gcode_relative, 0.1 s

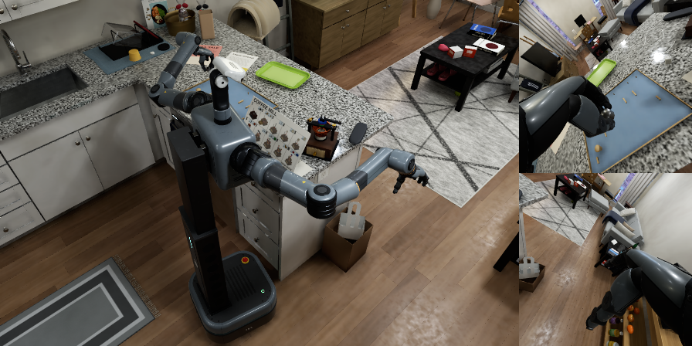R 636 -446 310, -1 0 -100, 100 7 -1, 96, tips 16 -13 122, 29 106 123, 6 107 124, -18 107 121. L 267 728 326, -1 0 -100, -98 -18 1, 17, tips 16 -29 123, 25 -63 124, 6 -62 125, -14 -43 57. Base. Camera -353 -1154 1494, 31 63 -71, 89 -46 -2

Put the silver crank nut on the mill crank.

T1 G91 G1 X-3.4 Y0.1 Z1.3
T2 G91 G1 X-3.3 Y-0.3 Z0.3 A0.0 B-0.2 C0.0 S1.7
